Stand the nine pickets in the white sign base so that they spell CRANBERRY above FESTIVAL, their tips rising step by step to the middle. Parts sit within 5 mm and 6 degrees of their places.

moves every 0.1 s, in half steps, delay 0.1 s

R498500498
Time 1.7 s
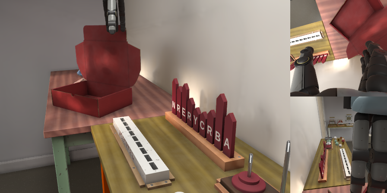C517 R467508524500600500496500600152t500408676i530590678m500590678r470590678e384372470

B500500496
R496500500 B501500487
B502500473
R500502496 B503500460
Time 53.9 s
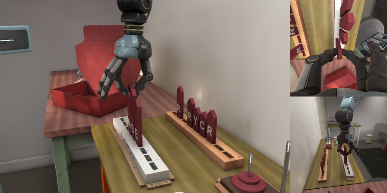C517 R485557458493600497405492468005t500486674i530595677m500514677r470595677e446403388

hold
R500500498
hold
hold
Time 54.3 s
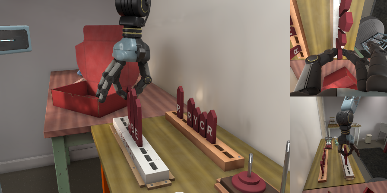C517 R485558457492600497405492468005t500486674i530595677m500514677r470595677e446403388

hold
R500500498
hold
hold
hold
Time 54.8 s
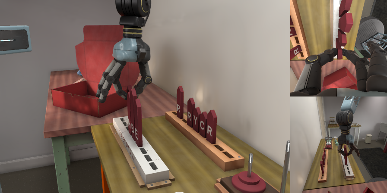C517 R485558457492600497405492468005t500486674i530595677m500514677r470595677e446403387

hold
R494502499
R490504497
R488504497
R488504497
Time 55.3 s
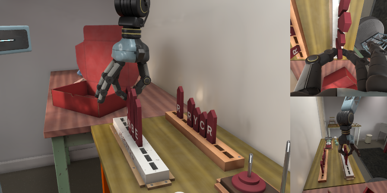C517 R483558457492600497405492468005t500486674i530595677m500514677r470595677e446403388

R490506499
R492508499
R494510499
R496512498
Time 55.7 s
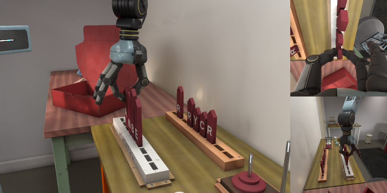C517 R482559457492600497405492468005t500486674i530595677m500514677r470595677e446403388

R496512498
R498512498
R498512498
R500512498
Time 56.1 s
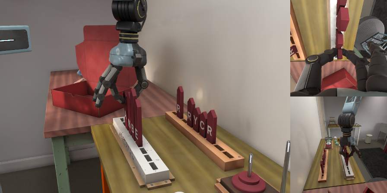C517 R482562457492600497405492468005t500486674i530595677m500514677r470595677e448404389

R500512498
R498512498
R498512498
R498512498
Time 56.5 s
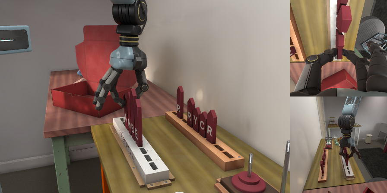C517 R482564457492600497405492468005t500486674i530595677m500514677r470595677e449406389

R500512498
R498512498
R498500498
hold
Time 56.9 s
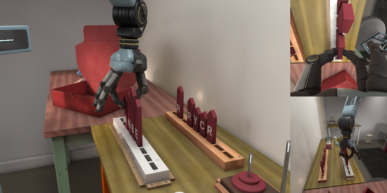C517 R482565457492600497405492468005t500486674i530595677m500514677r470595677e449406390

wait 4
Rt500524488m500462478
Rt500512495m500480491
Rt500499500m500499500
R500498498m500501500
hold
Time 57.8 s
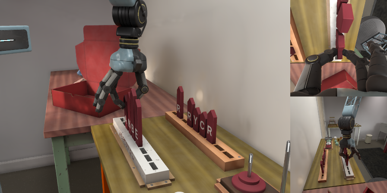C517 R482565457492600497405492468008t500484675i530595677m500515677r470595677e449406390

Rt500500499m500500499
R498502498t500499499m500500499
Rt500494500i500504498m500504500r500504498
R498500498t500489501i500516491m500510501r500516491
R498490498t500489501i500520488r500519489
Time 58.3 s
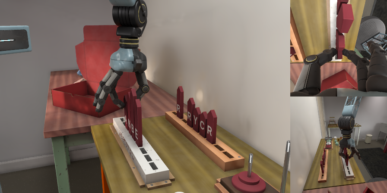C517 R482565457492600497405492468017t500479675i530599675m500520677r470599675e449406390

R498480496t500493501i500520487m500506501r500519488
R498462496i500515489r500515489
R500450500i500511492r500512491
R509444507i500507494
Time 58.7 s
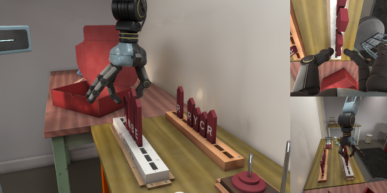C517 R482558457493600497405492468030t500473676i530621660m500526678r470620661e445402388

R521446514i500504497r500504496
R543454524r500501499
R560462534i500504497r500501499
R575474543i500502498
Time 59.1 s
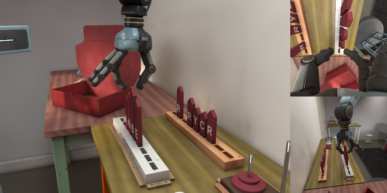C517 R490548462492600497405492468030t500473676i530624658m500526678r470624657e444400389

R585482548
R592492551
R594498551i500502498
R592508551
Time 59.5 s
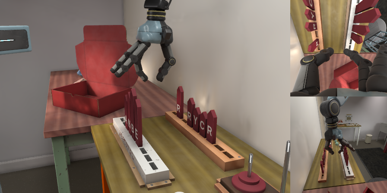C517 R508546472492600497406491468030t500473676i530622659m500526678r470625657e453408396

R587518550
R577528545i500503497
R564536538
R545544528
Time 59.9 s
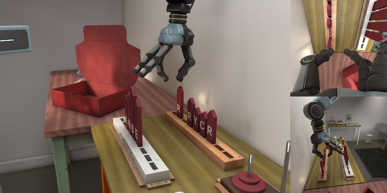C517 R524550482491600497406491468030t500473676i530622659m500526678r470625657e462420405

R528554517e539572548
R513558509e534568537
R502556502e527558533
R498544498
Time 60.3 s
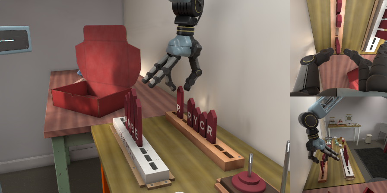C517 R528561485492600497406491468030t500473676i530622659m500526678r470625657e467430408

R496532498
R498518498
hold
hold
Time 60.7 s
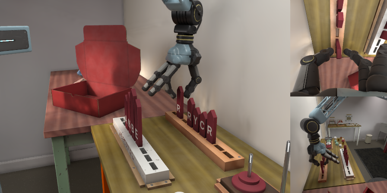C517 R528566485492600497405492468030t500473676i530622659m500526678r470625657e467432409

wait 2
Rt500501500i500503497m500498500
Rt500504500m500495500
Rm500495500
Rt500504500i500503497m500495500
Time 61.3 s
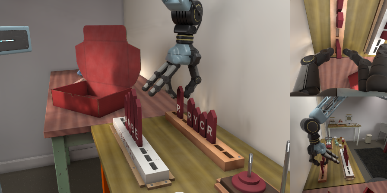C517 R528566485492600497405492468024t500475676i530622660m500522678r470625657e467432409

Rt500504500m500494500
Rt500504500m500495500
Rt500504500m500494500
Rt500504501m500494500
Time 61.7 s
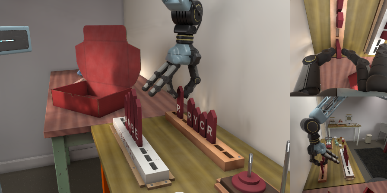C517 R528566485492600497405492468014t500479676i530621660m500517678r470625657e467432409

Rt500504501m500494500
Rt500505500m500494500
Rt500505498i500503497m500492497r500499501
Rt500515493i500500499m500476488r500495505
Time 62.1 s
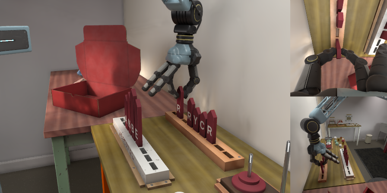C517 R528565485492600497405492468008t500482677i530621660m500513679r470625657e467432409

Rt500525487i500497503m500462476r500493506
Rt500527485i500494505m500459473r500493506
R498498498t500528485i500494505m500458473r500490507
R500488498t500527486i500493505r500493505
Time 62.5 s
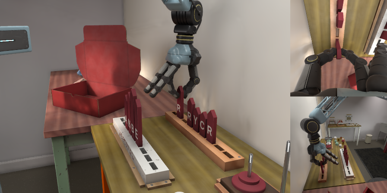C517 R528566485492600497405492468005t500484675i530615665m500512678r470614666e467432409

R500474498i500494504r500495504
R498456498i500496503
R495444494i500495503r500501499
R492440479
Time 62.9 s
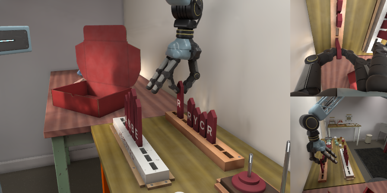C517 R528558484492600497405492468005t500484675i530609670m500512678r470608670e465427408

R486444459i500498501r500499501
R480450438i500497501r500496502
R474456424i500496502
R469462411
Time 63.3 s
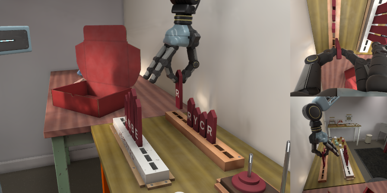C517 R525547474493600497405492468005t500484675i530603672m500512678r470604672e459417399

R466468401i500495503r500496502e475478450
R463474393r500496502
R461482387
R459490388r500496502
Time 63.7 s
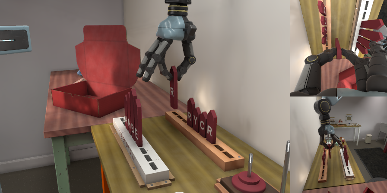C517 R518542453493600497405493468005t500484675i530599675m500512678r470601674e449409384

R457500390
R457510394
R458520398r500498501
R459530408
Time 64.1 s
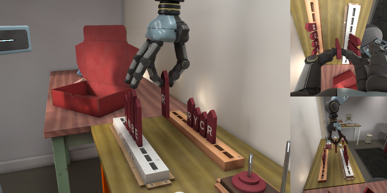C517 R509543432493600498405492468005t500484675i530599675m500512678r470598675e439404371

R458538420
R460544440
R464546457e513524489
R466546477
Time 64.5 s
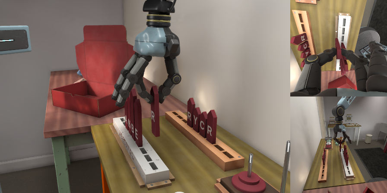C517 R502552418493600498405492468005t500484675i530599675m500512678r470597676e435405364

R471540493
R482524502
hold
R497500510
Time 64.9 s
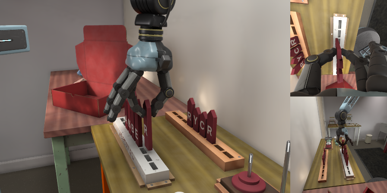C517 R498557416492600498405492468005t500484675i530599675m500512678r470597676e437407365

hold
hold
hold
hold
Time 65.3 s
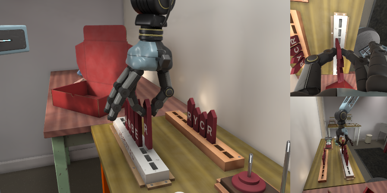C517 R498557418492600497406492468005t500484675i530599675m500512678r470597676e438407366

R496500496
hold
hold
hold
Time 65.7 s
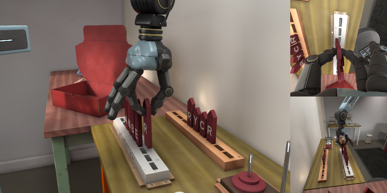C517 R498557419492600497405492468005t500484675i530599675m500512678r470597676e437407365

R493500491
R491502491
R487502489
R487502489
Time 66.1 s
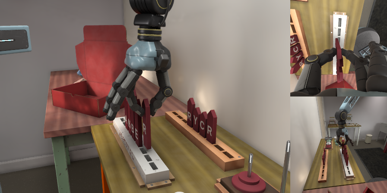C517 R497557418492600497405492468005t500484675i530599675m500512678r470597676e436407363

R487502491
R489504493
R489506495
R492508497
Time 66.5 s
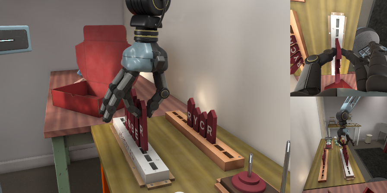C517 R495558416492600497405492468005t500484675i530599675m500512678r470597676e435406363

R492508499
R494510501
R496510502
R498512504
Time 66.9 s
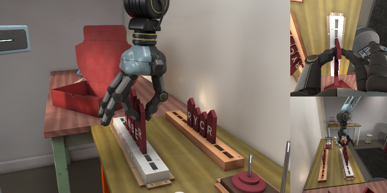C517 R495559415493600498405492468005t500484675i530599675m500512678r470597676e436406363

R496500504
hold
R497500506
hold
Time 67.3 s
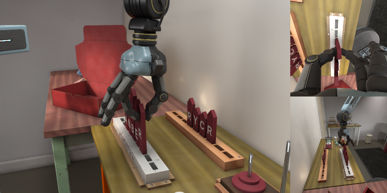C517 R495559415492600498405492468005t500484675i530599675m500512678r470597676e437406365

hold
hold
R496498500
R496496500
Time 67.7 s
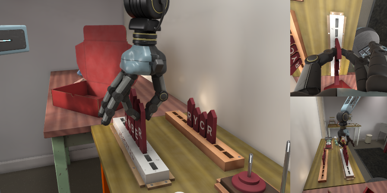C517 R495559416492600497406492468005t500484675i530599675m500512678r470597676e437406366

R498494502
R498498502
R498504500
R496510498
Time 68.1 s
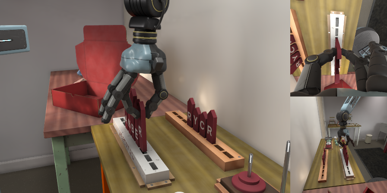C517 R495559417492600497405492468005t500484675i530599675m500512678r470597676e437406365

R498512496
R498512496
R496500496
hold
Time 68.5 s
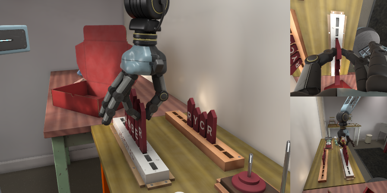C517 R495559417492600497405492468005t500484675i530599675m500512678r470597676e437406365

hold
hold
hold
hold
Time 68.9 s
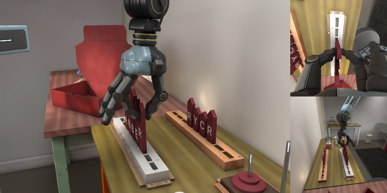C517 R495560417492600497405492468005t500484675i530599675m500512678r470597676e437406365

hold
R496502502
R496504504
R496508504
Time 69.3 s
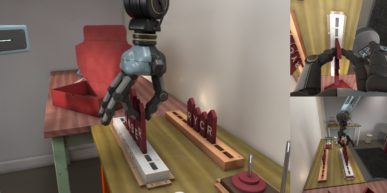C517 R494560417492600497405492468005t500484675i530599675m500512678r470597676e437406366

R496510502
R494512503
R494512503
R494512503
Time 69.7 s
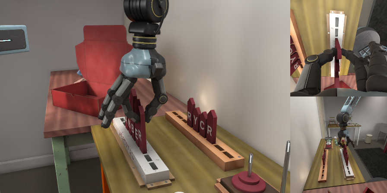C517 R494562417492600497405492468005t500484675i530599675m500512678r470597676e439407366

R496510502
R496510502
R496510502
R496512500
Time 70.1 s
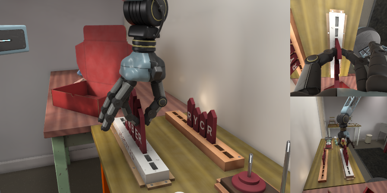C517 R494564417493600497405492468005t500484675i530599675m500512678r470597676e440409367

R496512498
R496512498
R496500498
hold
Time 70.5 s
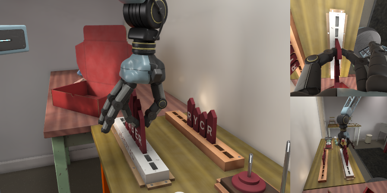C517 R494565417493600497405492468005t500484675i530599675m500512678r470597676e440409367

hold
hold
hold
hold
Rt500516493m500473486r500499500
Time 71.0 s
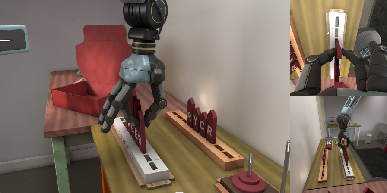C517 R494565417492600497405492468005t500484675i530599675m500512678r470597676e440409367

R496498500t500503499m500495498r500499500
Rt500499500m500500501r500501500
Rm500501500r500501500
Rt500499499
Rm500500499
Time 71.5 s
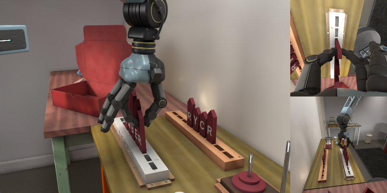C517 R494565418492600497405492468010t500481675i530599675m500515679r470597676e440409367

Rt500496500m500503499
R498498498t500491500i500512493m500510499r500512493
R498490498t500488500i500515491m500513499r500516491
R496480498t500492501i500515491m500509500r500516490
R496464498t500497501i500512491r500513491
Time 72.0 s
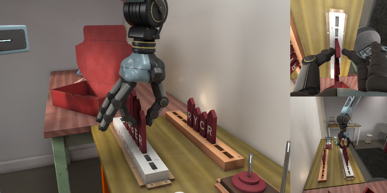C517 R494563418492600497405492468027t500473675i530610669m500524677r470610669e439407366

R500452500i500509493m500500501
R516448500r500508494
R536456500i500506495
R557468506i500505496r500505496
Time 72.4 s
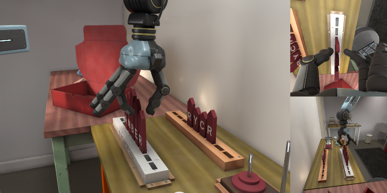C517 R496554418493600497405492468031t500472676i530619662m500526678r470618663e435403366

R574476513i500505496r500505496
R585484522r500505496
R593492529i500503497r500503497
R598500534
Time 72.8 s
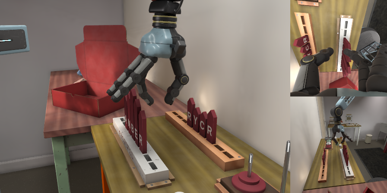C517 R512549421492600498406492468030t500472676i530623659m500526678r470623659e442409369

R598506536i500503497
R594514535
R588522533i500504496
R577530530
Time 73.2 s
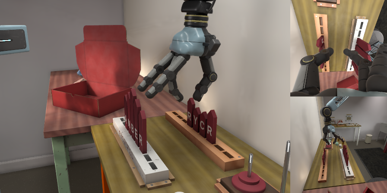C517 R532551428491600498406491468030t500472676i530622660m500526678r470624657e454421377

R565538526
R546546516i500504496
R529554507e536570519
R512556499e527560513
